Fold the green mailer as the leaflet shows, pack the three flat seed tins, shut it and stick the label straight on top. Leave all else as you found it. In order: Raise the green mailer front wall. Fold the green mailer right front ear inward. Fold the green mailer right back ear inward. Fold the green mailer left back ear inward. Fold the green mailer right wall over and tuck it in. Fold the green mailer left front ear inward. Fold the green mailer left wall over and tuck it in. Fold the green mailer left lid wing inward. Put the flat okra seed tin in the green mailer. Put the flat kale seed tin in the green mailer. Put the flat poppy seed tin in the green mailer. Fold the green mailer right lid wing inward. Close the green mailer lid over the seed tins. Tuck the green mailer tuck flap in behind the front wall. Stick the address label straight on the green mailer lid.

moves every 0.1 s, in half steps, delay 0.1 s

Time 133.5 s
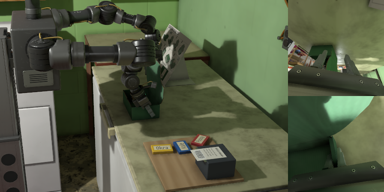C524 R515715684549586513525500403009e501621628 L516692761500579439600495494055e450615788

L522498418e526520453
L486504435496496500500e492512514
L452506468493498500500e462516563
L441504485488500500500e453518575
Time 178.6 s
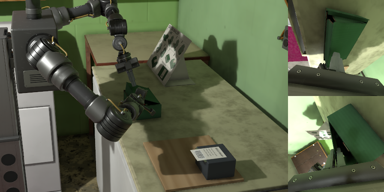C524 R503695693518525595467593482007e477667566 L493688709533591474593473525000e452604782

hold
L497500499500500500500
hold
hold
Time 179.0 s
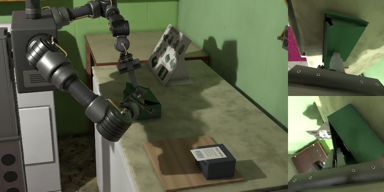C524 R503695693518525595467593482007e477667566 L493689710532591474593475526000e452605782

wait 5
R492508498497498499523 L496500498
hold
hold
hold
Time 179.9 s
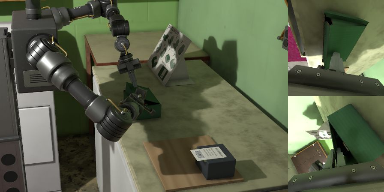C524 R502695693518526595468593481014e477667566 L493689709532591474593475525000e452604782

hold
hold
R496498489
R490492467e496478472
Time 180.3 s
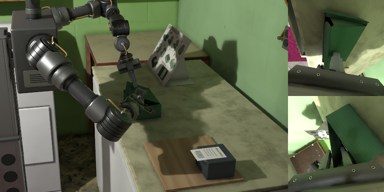C524 R502696693517526595468593480030e477667566 L493689709532591474593474525000e452604782

R486484439e486466448
R482478416e473456428
R492478398502504499495 L495514499
R515484393502510496500 L489536497
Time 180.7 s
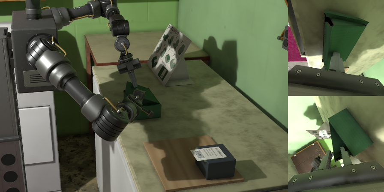C524 R500693682518527595468593480030e473661555 L493689709532591474593475525000e452604782

R533490393502514492500 L486554496
R541492394503514489500 L490556499
R540492392504514491500 L495542499
R540490392504516491500 L496522500
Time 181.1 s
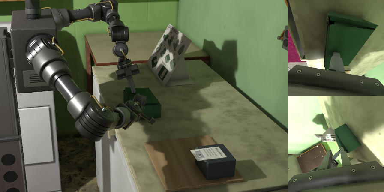C524 R505690659527524593471594484025e462651539 L491698709532591474593475525000e453611782

R540490392501516490500 L497496499502502499536
R540490392501516490500 L496472500503504501500
R539490390502516492500 L497456499507522500500e499454491
R537492391504516491500 L500454500519552501500e500436484
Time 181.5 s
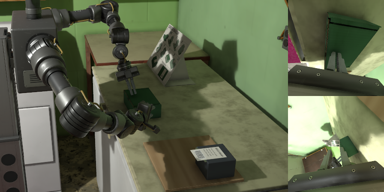C524 R514687637539520590476596489025e452642529 L491698709532591474594474524013e453611782

R539490390504516491500 L507456500528572500500
R540492389502516492500 L515460503531580501500
R540490389501516490500 L523464503529580502500
R537492391503516489500 L528470505529580502500
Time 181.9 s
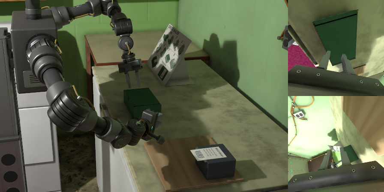C524 R522685613550516585480598493025e445634524 L493688709520595478594475476036e454599776

R537496391504516491500 L531472505528580500500e514450428
R537500391502514492500 L533474506530580499500e512448417
R539504390501510495500 L536474507530580499500e509452412
R536510390501506497500 L538474506531580501500
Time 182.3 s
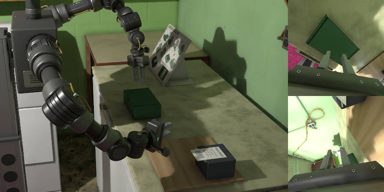C524 R531683591559511580486599496025e442632523 L500682711509599490564486425036e457588762

R535512392 L531480505523564500500
R536512394 L514490501512532500500
R534512395
R535510397 L496502505
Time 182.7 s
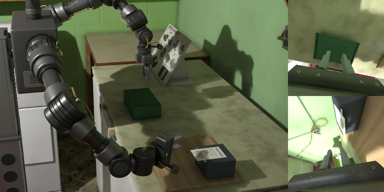C524 R539686567561510578487599497025e444637524 L506678711507600502527500404036e458582748

R527510418
R513508458
hold
hold
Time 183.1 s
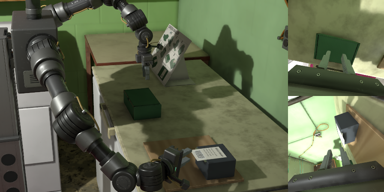C524 R544687551561510578487599497025e448648529 L506678712507600502527500404036e458582748

R497500502
hold
hold
hold
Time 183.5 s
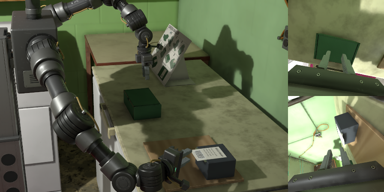C524 R544687551561510578488599497025e448649529 L506678712507600502527500404036e458582748

R505520509503500494500e521536525
R513538518504500486500
R518550527504500484500
R519548526503500485500
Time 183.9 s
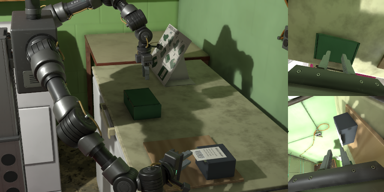C524 R546691553562506578492600498025e451656534 L506678711507600502527500404036e458582748

R520532530501500490500
R521512532
R523500533
R521500532
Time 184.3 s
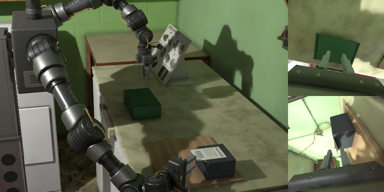C524 R551698559562501578499600500025e456666543 L506678712507600502527500404036e458582748

R514500520
R504502507
hold
R495500499500500500475
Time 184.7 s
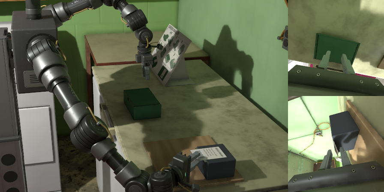C524 R554698563562501578499600500025e458666544 L506678712507600502527500404036e458582748

hold
R497500499
hold
hold
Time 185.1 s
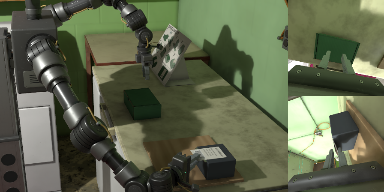C524 R554698563562501578499600500007e458665544 L506678712507600502527500404036e458582748

hold
hold
hold
R490492499
R482480497500500500500
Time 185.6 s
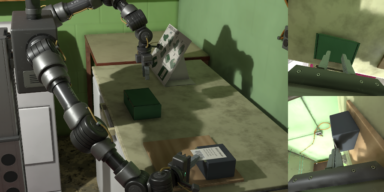C524 R554697563562500578499600500000e458666544 L506678712507600502527500404036e458582748

R471458494
R465442499
R460448535
R458468575501498502500
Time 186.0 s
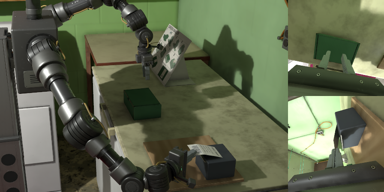C524 R549690563562500578499600500000e453655535 L506678711507600502527500404036e458582748

R455482595499498503500
R457484598
R455486599499498503500
R455488599499498503500
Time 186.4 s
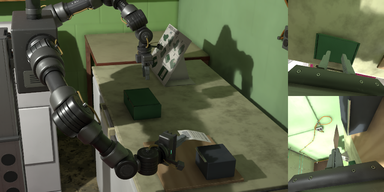C524 R541684580562501578498600500000e448640527 L506678712507600502527500404036e458582748

R454496600
R456502601498498501500
R458508600499498503500
R458508600
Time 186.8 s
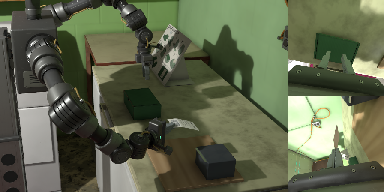C524 R532683601562503579497600499000e446637525 L506678712507600502527500404036e458582748

R455508599499498503500e524522518
R455508599
R457508598
R455510599499498503500
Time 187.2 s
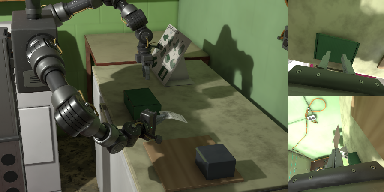C524 R524684622561504579495600499000e450642528 L506678712507600502527500404036e458582748

R455508599
R455508599499498503500
R455508599
R455508599e536560555
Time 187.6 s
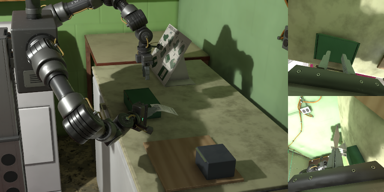C524 R515686642560506579493600498000e455652535 L506678712507600502527500404036e458582748

R455508599501498502500e537562564
R455508599499498503500e533566569
R455510599e528570576
R455508599499500503500
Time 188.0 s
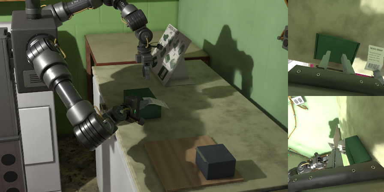C524 R506688663560507580492600498000e461666547 L506678712507600502527500404036e458582748

R455508599
R455508599
R457508598499498503500e507562600
R460508592e506550595
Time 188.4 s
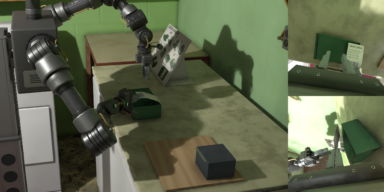C524 R497689684559508580491600497000e463682566 L506678712507600502527500404036e458582748

R471506558e505528564
R487504521
hold
hold
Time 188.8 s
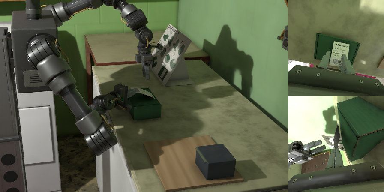C524 R492690697559509580489599497000e463690579 L506678712507600502527500404036e458582748

hold
hold
hold
hold
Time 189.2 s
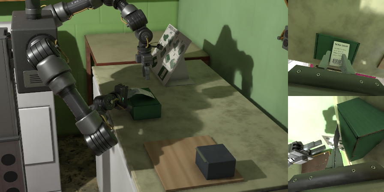C524 R492690697559509581489599497000e463690579 L506678712507600502527500404036e458582748

hold
R496500498
hold
hold
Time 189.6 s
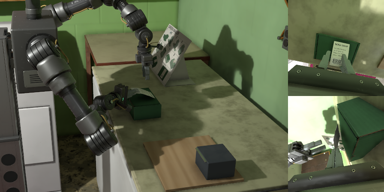C524 R492690697559509581489599497000e463690579 L506678712507600502527500404036e458582748

hold
R497516499500502500500 L505528493
R496532498 L514556485
R498540497500502500500 L517570481
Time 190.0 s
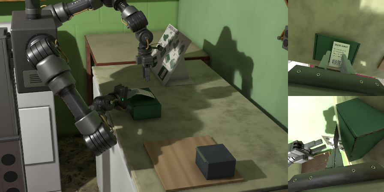C524 R492692697559509580489599497000e462690579 L507681711507600502527500404036e458583748

R501538497500504500500 L520568482
R497524499 L518566483
L514564485e518564476
L507554489e513554486
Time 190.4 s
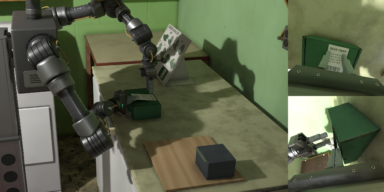C524 R492698696561509579489599497000e459693579 L511695707506600502527501404036e463595742

L500544496e509544492
L497524499e504520495
R497500499500500500516
R496498500
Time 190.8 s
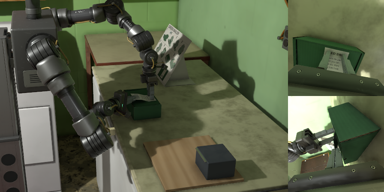C524 R492698696561509579489599497000e459693579 L512702706507600502527500404036e465603740

R496496500
R496498500
R495496499
R490494490
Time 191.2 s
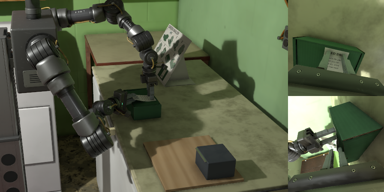C524 R492697696561509579489599497016e459692579 L512702706507600502527500404036e465603740

R485494478
R477494460
R472490442 L497506499
R481486430e494470434 L493498500
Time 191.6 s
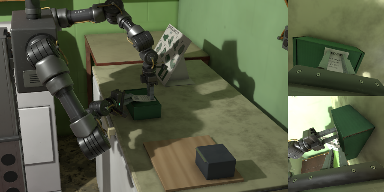C524 R488695690561509579489599497016e457692575 L512702706507600502527500404036e465603740

R495484427e506454430 L484488496
R505482428 L459486489
R507482432 L438496485
R503490457 L449512488
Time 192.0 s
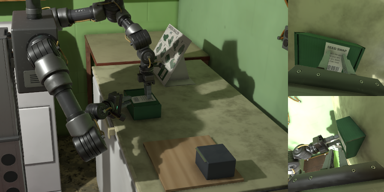C524 R488691675561509579489599497016e455685560 L507700705507600502527500404036e464601742

L475522493
R500502500 L495518499
L499510503
hold
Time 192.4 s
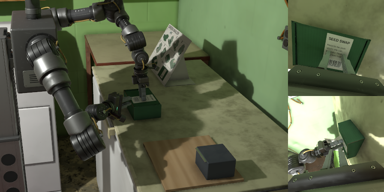C524 R488690671561509579489599497016e455680555 L502702703507600502527500404036e464601744

L498506501
L496496500
L487484498
L463484491
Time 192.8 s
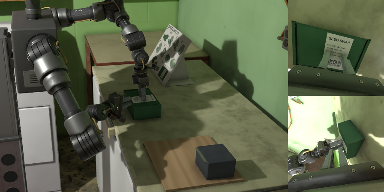C524 R488690671561509579489599497016e455680555 L502701703507600502527500404036e464601744

L438496485
L449514488
L475524493
L495522499
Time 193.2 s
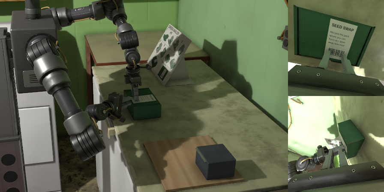C524 R488690671561509579489599497016e455680555 L493701701507600502527500404036e464599746

hold
hold
hold
hold
hold
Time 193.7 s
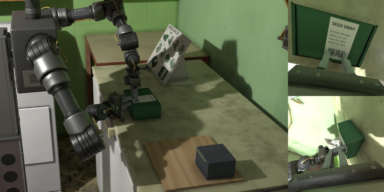C524 R488690671561509579489599497016e455680555 L493702701507600502527500404036e464601746

hold
R500502500
hold
hold
R500502500
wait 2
R510494490500500500540 L501466502
R522488478500500500540 L506426506500500500540
R526484473500500500540 L515406519502500499540e478426515
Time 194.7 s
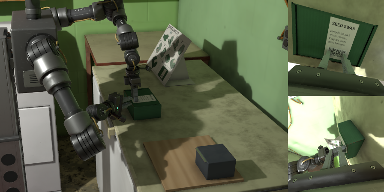C524 R489690671561509579489599497020e455679554 L493700701506600502527500404036e463599746

R522484474500498500540 L525410532500500500540e476432518
R525482474500500500531 L535416545500500500538
R524486477500500500500 L539428547
R515492487 L525456532
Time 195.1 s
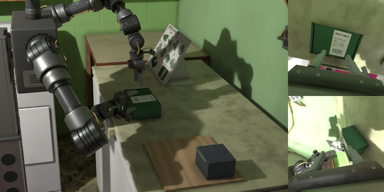C524 R495686665560509579489599497078e458671549 L498681707507600502527500404070e459585750

hold
hold
hold
hold
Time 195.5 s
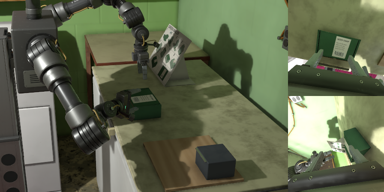C524 R497685664560509579489599497080e458668547 L502675711507600502527500404080e457582752

hold
L498502501
hold
hold
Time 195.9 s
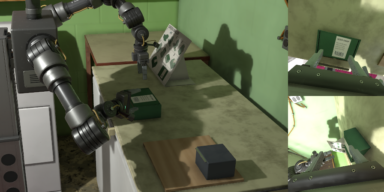C524 R497685664560509579489599497080e458668547 L502675711507600502527500404080e457582752

R495502499
hold
hold
R498500501
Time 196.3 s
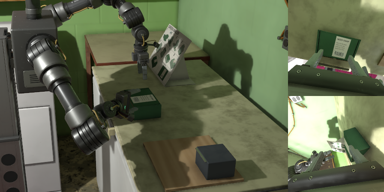C524 R497685664560509579489599497080e458669547 L502675711507600502527500404080e457582752

hold
hold
hold
hold
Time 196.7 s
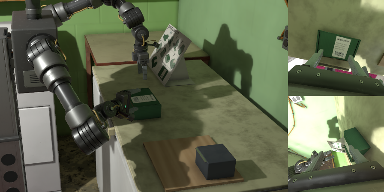C524 R497685664560509579489599497080e458669547 L502675711507600502527500404080e457582752

hold
hold
hold
hold
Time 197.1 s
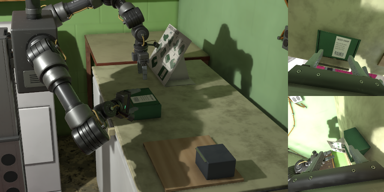C524 R497685664560509579489599497080e458669547 L502675711507600502527500404080e457582752

done
